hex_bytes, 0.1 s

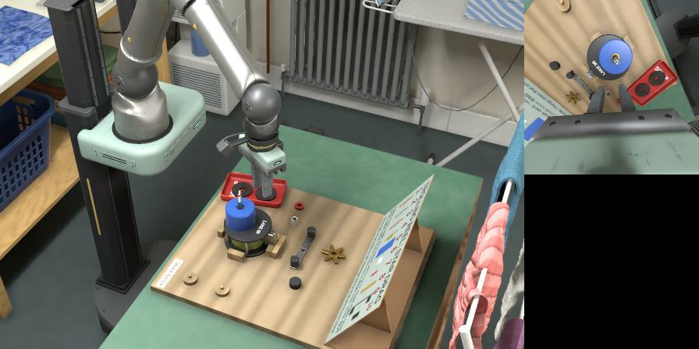R -8 1030 1158, 0 100 0, -56 0 83, 26. Camera 1190, -1 65 76, 100 1 0

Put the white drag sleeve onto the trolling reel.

73A7C78D7800800800C2F
